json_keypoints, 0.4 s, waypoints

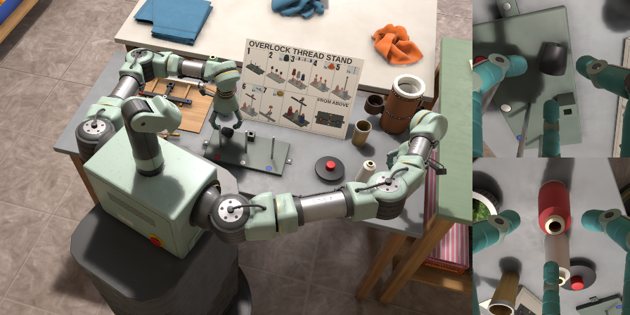R 560 -513 146, 0 0 -100, -71 70 0, 65, tips 0 -41 146, 35 20 147, -35 20 147. L 482 99 92, 0 2 -100, 81 59 1, 53, tips 0 35 147, 30 -17 147, -30 -17 146. Base. Camera -373 -507 1321, 49 32 -81, 54 -84 -1
{"right": {"points": [560.5, -513.2, 266.3, 590.8, -543.0, 146.3, 530.1, -482.9, 146.3], "thumb": [0.0, -41.0, 146.4], "index": [35.0, 20.2, 147.0], "middle": [-35.2, 20.3, 146.6]}, "left": {"points": [482.0, 96.2, 212.2, 511.6, 120.1, 92.7, 452.5, 77.2, 91.8], "thumb": [0.0, 34.9, 146.7], "index": [29.9, -17.1, 146.7], "middle": [-29.7, -17.2, 146.4]}, "base": [0.0, 0.0, 0.000]}

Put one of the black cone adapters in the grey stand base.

{"right": {"points": [560.6, -513.1, 266.2, 591.0, -543.1, 146.1, 530.1, -482.9, 146.2], "thumb": [0.0, -41.0, 146.3], "index": [35.4, 20.3, 147.0], "middle": [-35.4, 20.3, 147.0]}, "left": {"points": [487.4, 130.3, 237.4, 500.4, 131.6, 112.6, 464.4, 70.1, 129.8], "thumb": [0.0, 34.8, 146.9], "index": [30.3, -17.2, 146.8], "middle": [-29.8, -17.2, 146.4]}}
